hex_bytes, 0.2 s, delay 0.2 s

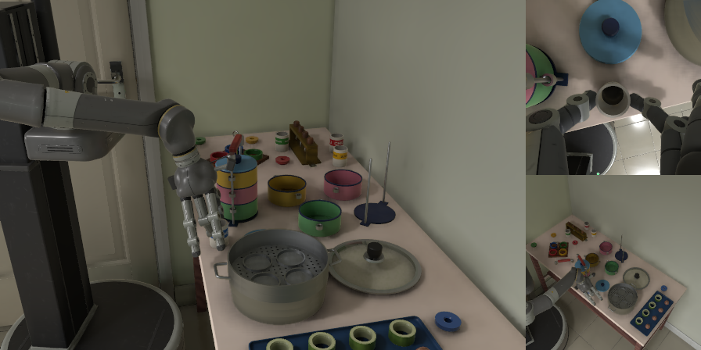R -117 650 1102, 33 95 -3, -8 0 -100, 41, tips 0 -34 175, 30 112 167, 0 31 177, -30 112 167. Base. Camera 707, 0 43 91, 100 1 0

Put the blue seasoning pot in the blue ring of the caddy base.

80A7F77C6800800800D438008008008007C981E8008008008007C981E800800800
